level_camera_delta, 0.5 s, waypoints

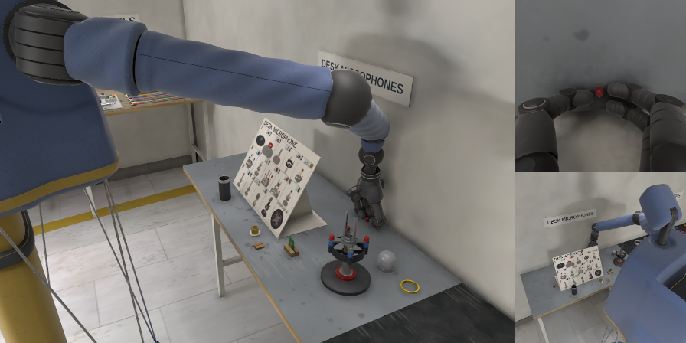R 369 793 1179, 10 99 9, -30 -6 95, 20, tips 0 -22 158, 15 20 160, -15 20 160. Base. Camera 797, -1 45 89, 100 3 0

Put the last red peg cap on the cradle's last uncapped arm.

R501500500500500500491t500505500i500494500m500494499
